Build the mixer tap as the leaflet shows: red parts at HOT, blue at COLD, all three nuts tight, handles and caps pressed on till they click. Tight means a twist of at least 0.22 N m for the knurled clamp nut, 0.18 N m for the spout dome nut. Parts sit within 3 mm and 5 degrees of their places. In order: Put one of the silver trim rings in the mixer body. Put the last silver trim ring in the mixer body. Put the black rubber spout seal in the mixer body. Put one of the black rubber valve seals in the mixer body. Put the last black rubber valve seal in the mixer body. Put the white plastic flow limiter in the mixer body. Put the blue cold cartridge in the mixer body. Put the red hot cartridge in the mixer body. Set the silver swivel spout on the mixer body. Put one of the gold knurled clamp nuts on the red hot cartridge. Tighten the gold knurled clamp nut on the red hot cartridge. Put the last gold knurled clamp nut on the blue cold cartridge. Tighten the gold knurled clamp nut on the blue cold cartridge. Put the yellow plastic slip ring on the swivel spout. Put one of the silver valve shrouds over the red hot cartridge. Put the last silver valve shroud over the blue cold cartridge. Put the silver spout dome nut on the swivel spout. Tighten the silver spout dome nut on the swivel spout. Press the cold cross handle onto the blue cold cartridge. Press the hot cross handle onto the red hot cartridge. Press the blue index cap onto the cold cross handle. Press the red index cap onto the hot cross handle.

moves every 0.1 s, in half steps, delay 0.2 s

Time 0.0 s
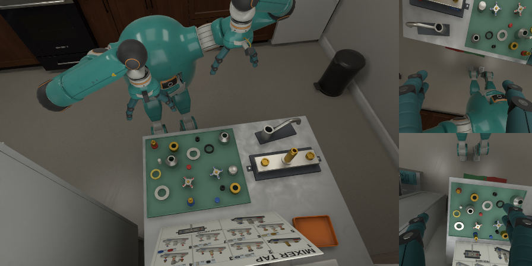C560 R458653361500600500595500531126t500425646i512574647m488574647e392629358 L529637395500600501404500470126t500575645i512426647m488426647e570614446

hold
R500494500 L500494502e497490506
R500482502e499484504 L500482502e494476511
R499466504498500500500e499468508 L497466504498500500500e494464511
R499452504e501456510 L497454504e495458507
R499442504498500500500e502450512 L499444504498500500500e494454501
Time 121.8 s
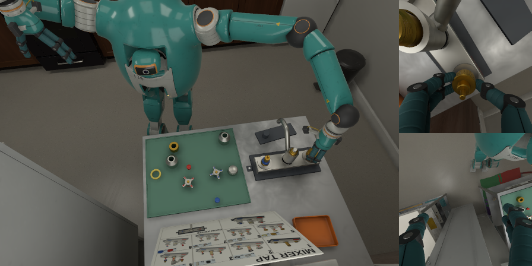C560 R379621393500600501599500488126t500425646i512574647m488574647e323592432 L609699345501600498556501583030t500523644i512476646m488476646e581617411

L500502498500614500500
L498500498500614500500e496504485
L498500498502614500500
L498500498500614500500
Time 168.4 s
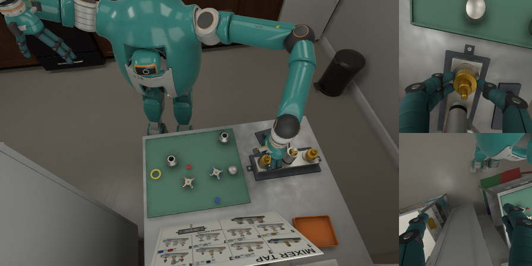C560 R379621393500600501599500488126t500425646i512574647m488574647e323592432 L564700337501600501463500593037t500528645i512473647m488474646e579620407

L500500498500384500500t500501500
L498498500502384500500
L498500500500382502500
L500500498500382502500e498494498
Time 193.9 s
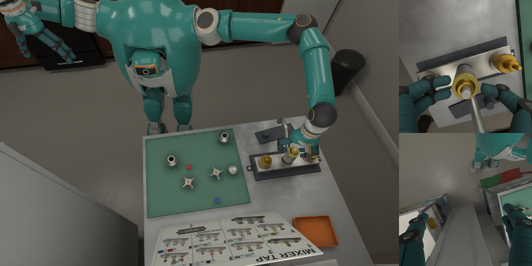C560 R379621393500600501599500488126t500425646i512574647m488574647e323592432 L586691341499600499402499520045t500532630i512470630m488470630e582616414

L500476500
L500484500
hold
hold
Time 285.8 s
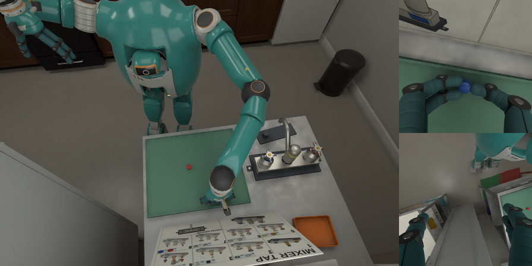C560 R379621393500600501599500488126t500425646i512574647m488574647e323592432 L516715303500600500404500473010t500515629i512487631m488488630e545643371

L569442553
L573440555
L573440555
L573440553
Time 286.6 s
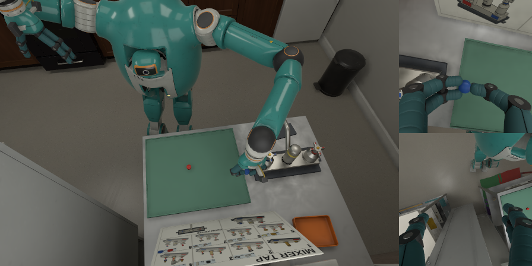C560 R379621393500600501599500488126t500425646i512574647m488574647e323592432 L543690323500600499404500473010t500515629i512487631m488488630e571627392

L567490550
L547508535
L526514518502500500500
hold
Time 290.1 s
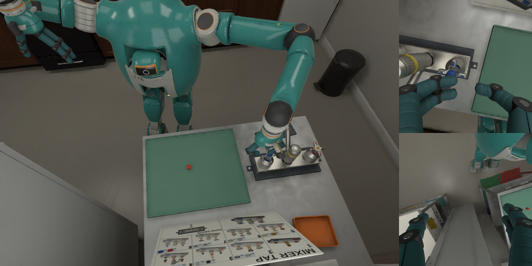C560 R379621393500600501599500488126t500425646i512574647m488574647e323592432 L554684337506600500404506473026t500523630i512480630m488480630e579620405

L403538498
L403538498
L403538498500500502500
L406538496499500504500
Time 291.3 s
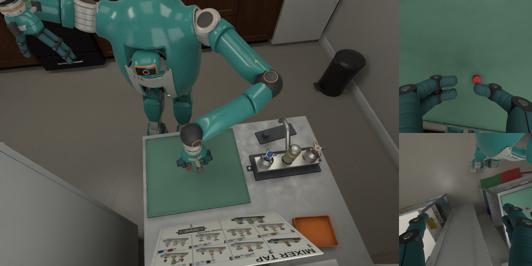C560 R379621393500600501599500488126t500425646i512574647m488574647e323592432 L493707335502600502404503473025t500521629i512480630m488480630e552639375

L496506499
hold
hold
hold
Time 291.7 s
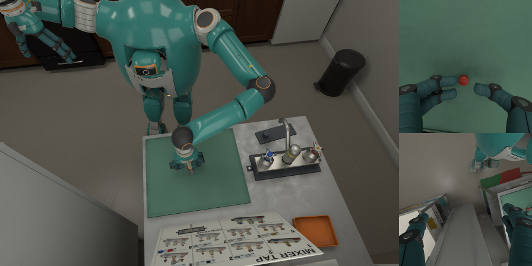C560 R379621393500600501599500488126t500425646i512574647m488574647e323592432 L487711334502600502404502473025t500521629i512480630m488480630e549641373

L500516500497500504500
L502530502
L502528502498498502500
L500518500
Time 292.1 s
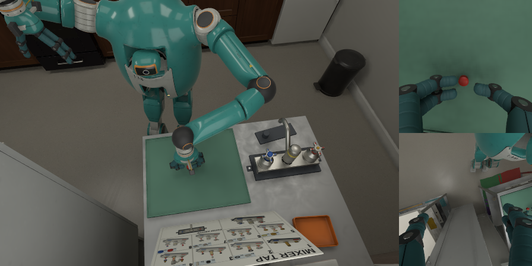C560 R379621393500600501599500488126t500425646i512574647m488574647e323592432 L487713334501600501404501473025t500521629i512480630m488480630e549642373

L500510500
hold
hold
Lt500496500i500504500m500504500
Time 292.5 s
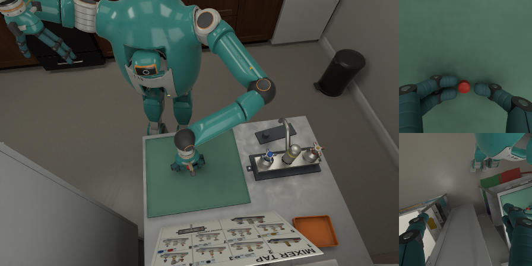C560 R379621393500600501599500488126t500425646i512574647m488574647e323592432 L488717335500600500404500472025t500521629i512480630m488480630e550644374

Lt500495500i500505500
hold
Lt500497500i500505500m500504500
Lt500497500i500505500m500504500
Lm500504500
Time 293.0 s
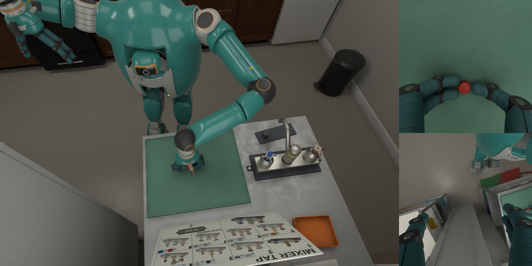C560 R379621393500600501599500488126t500425646i512574647m488574647e323592432 L488717335500600500404500472017t500517629i512484630m488483630e550644374

Lt500497500i500505500m500504500
Lt500502500i500499500m500504501
Lt500499499i500501499m500501500
Lt500497498i500502499m500501499
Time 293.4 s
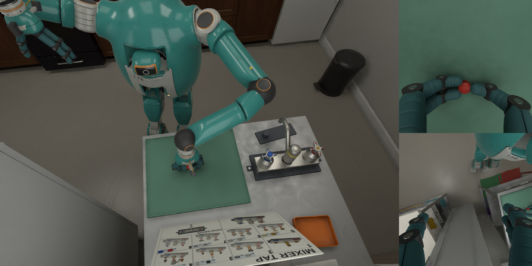C560 R379621393500600501599500488126t500425646i512574647m488574647e323592432 L488717335500600500404500472011t500516630i512487631m488487630e550644374

L498500500
L498494500
L502484500
L520470501m500502499
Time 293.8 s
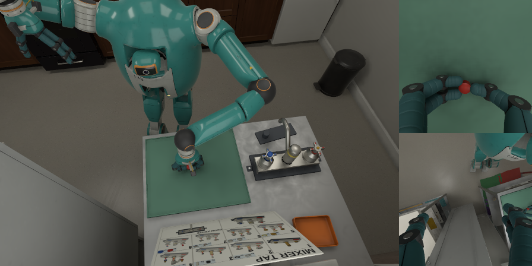C560 R379621393500600501599500488126t500425646i512574647m488574647e323592432 L488717335500600500404500472011t500515629i512488630m488487630e550644374

L540460504
L568456506
L588454507
L598452508
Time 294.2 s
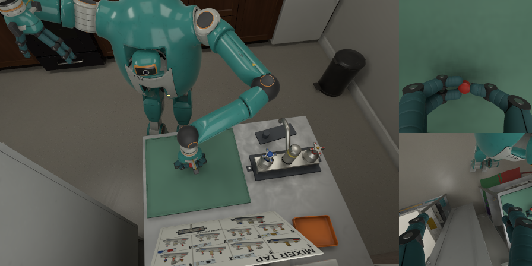C560 R379621393500600501599500488126t500425646i512574647m488574647e323592432 L492711335500600499404500472011t500515629i512488631m488487630e553641376

L600454509i500503499
L602454507
L600454507
L600454507m500503499
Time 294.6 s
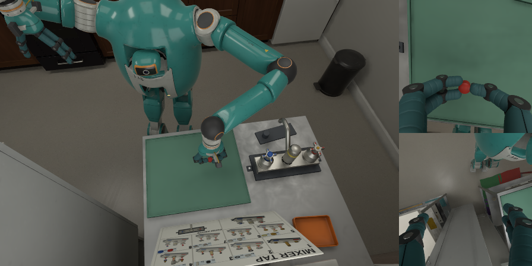C560 R379621393500600501599500488126t500425646i512574647m488574647e323592432 L512701337500600499404500473011t500515629i512488631m488487630e567632387

L600456509
L600456509
L602456507
L604464507
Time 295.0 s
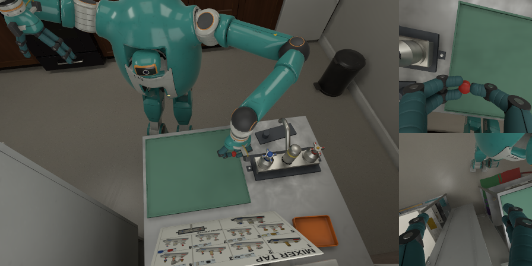C560 R379621393500600501599500488126t500425646i512574647m488574647e323592432 L534691338500600500404500473010t500515629i512488631m488487630e576624400

L608472508m500503498
L610482506i500503498
L612486506
L610488508
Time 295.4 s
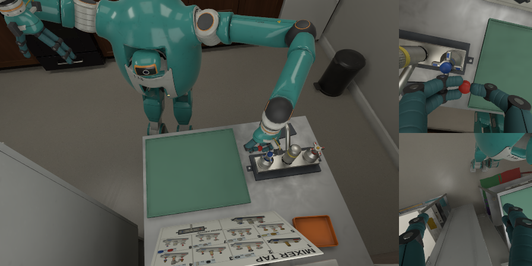C560 R379621393500600501599500488126t500425646i512574647m488574647e323592432 L556683340500600500404500473010t500515629i512488631m488487631e581618410

L610488508
L612488506
L610492506
L606504507498500498500
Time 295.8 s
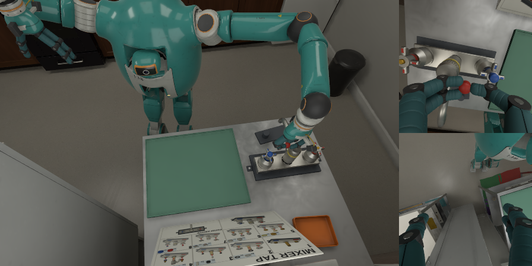C560 R379621393500600501599500488126t500425646i512574647m488574647e323592432 L580680342499600500404500473010t500515629i512488630m488487630e582616416

L596520508
L570530504e498514488
L542534502e498512488
L516520498e499506494
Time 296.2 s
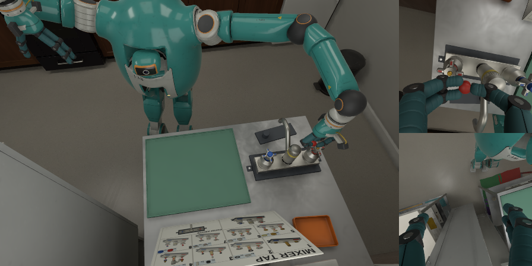C560 R379621393500600501599500488126t500425646i512574647m488574647e323592432 L603681344499600500404499473010t500515629i512488630m488487630e582618415

L504504501e500500500
Le500500500
hold
hold
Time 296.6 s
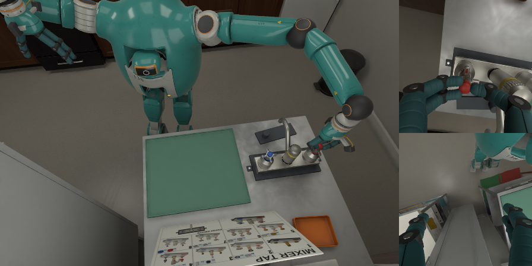C560 R379621393500600501599500488126t500425646i512574647m488574647e323593432 L608685344500600500404500473010t500515629i512488630m488487630e582619413

hold
hold
L500500500
L500502500502500498500
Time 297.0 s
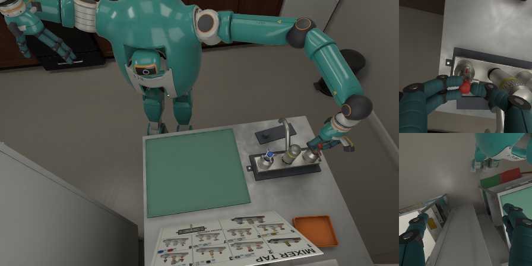C560 R379621393500600501599500488126t500425646i512574647m488574647e323592432 L608685344500600500404500473010t500515629i512488630m488487630e582619414

L500506500505500493500
L500508500505500491500
L502508500
L502508500503500496500
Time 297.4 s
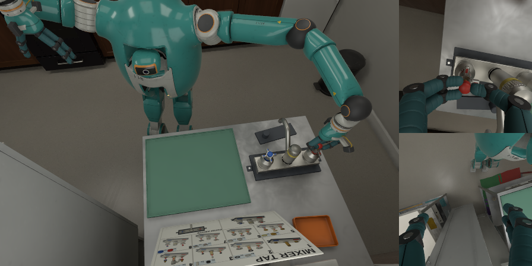C560 R379621393500600501599500488126t500425646i512574647m488574647e323592432 L608686344502600502404502473010t500515629i512488630m488487630e582620413

L500510500
L498510500
L500510500
L500508500
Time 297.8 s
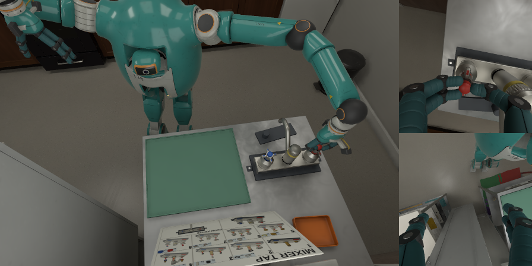C560 R379621393500600501599500488126t500425646i512574647m488574647e323592432 L609687344505600504404506473010t500515629i512488630m488487630e582620412

hold
L500504500
hold
hold
L500502500t500499500i500501499m500502499
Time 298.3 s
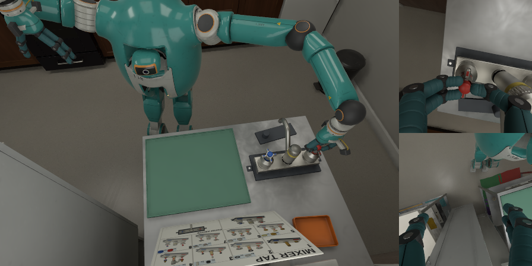C560 R379621393500600501599500488126t500425646i512574647m488574647e323592432 L609689344506600503404506473010t500515629i512488630m488487630e582621412

Lt500501500i500501500m500501500
L500500500t500502500i500498500m500498500
L500494500t500503500i500497500m500497500
L500474500t500504500i500495500m500495500
L500452500t500508501i500490500m500492500
L495428503t500515502i500483500m500484500
L489412504t500513500i500485500
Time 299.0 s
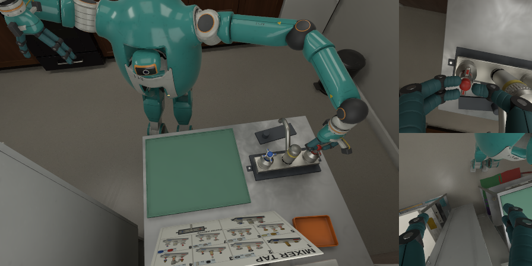C560 R379621393500600501599500488126t500425646i512574647m488574647e323592432 L609685344505600504404506473017t500519629i512485630m488484630e582620412

L478406511t500509500
L467410515m500495500
L461416519
L459424518
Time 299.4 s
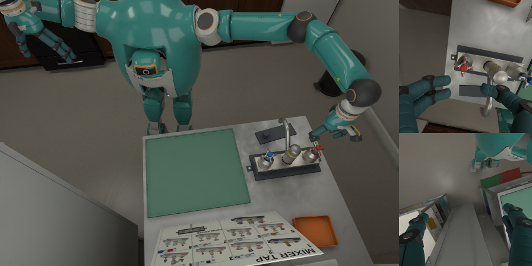C560 R379621393500600501599500488126t500425646i512574647m488574647e323592432 L605666346505600503404506473046t500532629i512469630m488470630e581615415

L467442515
L476460513
L487480506
L496494501
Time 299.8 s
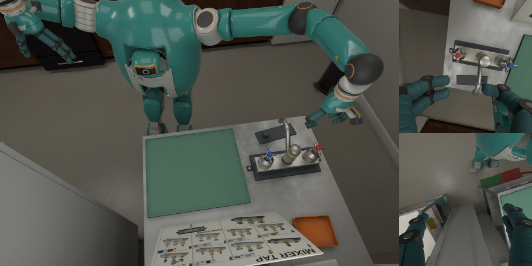C560 R379621393500600501599500488126t500425646i512574647m488574647e323592432 L597652349506600503404506473048t500533629i512468630m488468630e582610419

hold
hold
hold
hold
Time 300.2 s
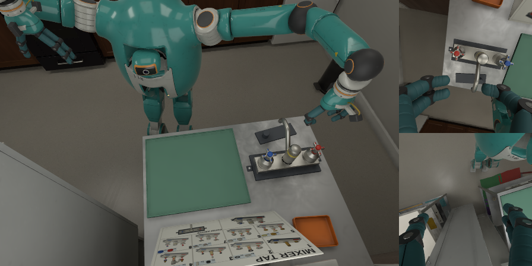C560 R379621393500600501599500488126t500425646i512574647m488574647e323592432 L596650350505600504404506473048t500533630i512468630m488468630e582609419

hold
hold
hold
hold
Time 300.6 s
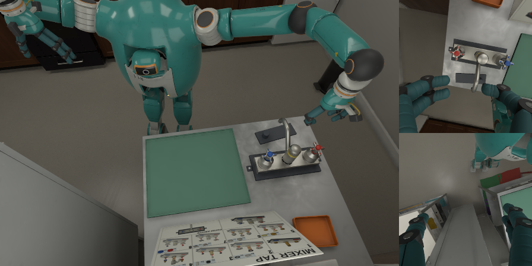C560 R379621393500600501599500488126t500425646i512574647m488574647e323592432 L596650350505600504404506473048t500533630i512468630m488468630e582610419

hold
hold
hold
hold
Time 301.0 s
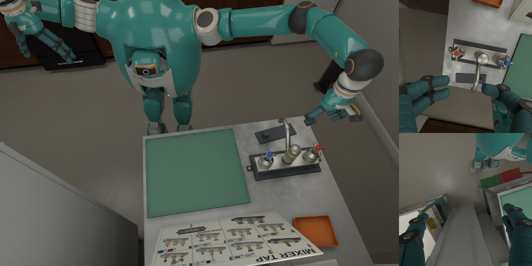C560 R379621393500600501599500488126t500425646i512574647m488574647e323592432 L596650350505600504404506473048t500533630i512468630m488468630e582610419

done
